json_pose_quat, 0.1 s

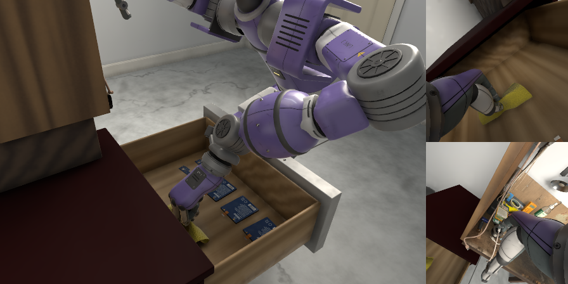R 582 7 423, 0 0 -100, 100 0 0, 96, tips 15 -12 123, 21 106 124, 4 106 125, -13 107 122. L 523 219 30, 2 0 -100, -100 0 -2, 0, tips 15 -38 124, 16 -54 125, 6 -44 70, -10 -41 63. Camera 764 638 577, -48 -66 -57, -82 58 2
{"right": {"position": [0.582, 0.007, 0.423], "rotation": [0.000, 0.707, 0.707, 0.000], "gripper": 0.096, "thumb": [0.015, -0.012, 0.123], "index": [0.021, 0.106, 0.124], "middle": [0.004, 0.106, 0.125], "ring": [-0.013, 0.107, 0.122]}, "left": {"position": [0.523, 0.219, 0.030], "rotation": [0.008, -0.706, 0.708, -0.009], "gripper": 0.000, "thumb": [0.015, -0.038, 0.124], "index": [0.016, -0.054, 0.125], "middle": [0.006, -0.044, 0.070], "ring": [-0.010, -0.041, 0.063]}}

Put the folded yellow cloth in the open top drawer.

{"left": {"position": [0.518, 0.220, 0.017], "thumb": [0.015, -0.041, 0.123], "index": [0.016, -0.051, 0.124], "ring": [-0.010, -0.041, 0.062]}}
